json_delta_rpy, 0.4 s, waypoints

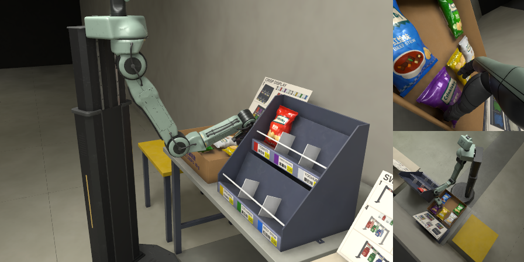R 347 539 839, 30 38 -88, -85 52 -7, 109, tips 20 -8 148, 31 120 150, 8 120 150, -13 48 80. Base. Camera 1146 -1014 1562, -56 76 -33, 81 59 -1

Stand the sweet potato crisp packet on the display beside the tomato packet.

{"arm": {"position": {"x": 10.8, "y": 12.6, "z": -45.3}, "rotation": {"roll": 0.0, "pitch": 0.5, "yaw": 0.1}, "thumb": {"thumb_x": 0.1, "thumb_y": -0.7, "thumb_z": 0.1}, "index": {"index_x": 0.0, "index_y": -0.2, "index_z": -0.8}, "middle": {"middle_x": 0.0, "middle_y": 0.5, "middle_z": 0.0}, "ring": {"ring_x": 0.0, "ring_y": 0.0, "ring_z": -0.4}}, "base": {"forward": -0.1, "left": 0.0, "turn_left": 0.0}}
